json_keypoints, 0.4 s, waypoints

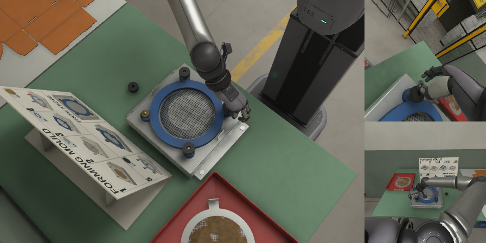R 384 -24 96, 0 0 -100, 0 100 0, 15, tips 21 41 97, 20 69 106, 5 69 105, -9 34 55. Base. Camera 768 175 991, -27 -29 -92, -68 74 -3
{"arm": {"points": [384.5, -24.4, 215.8, 384.0, -41.8, 95.8, 384.1, -6.6, 95.9], "thumb": [21.1, 40.9, 96.7], "index": [20.4, 68.7, 105.5], "middle": [4.8, 68.8, 105.4], "ring": [-8.6, 33.7, 55.1]}, "base": [0.0, 0.0, 0.000]}

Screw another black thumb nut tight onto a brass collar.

{"arm": {"points": [384.9, -37.4, 213.4, 384.7, -83.1, 93.6, 384.9, 7.1, 93.2], "thumb": [-8.0, -16.4, 95.4], "index": [20.3, 69.3, 105.5], "middle": [4.8, 68.9, 105.3], "ring": [-8.8, 33.7, 54.9]}, "base": [0.1, 0.0, 0.000]}
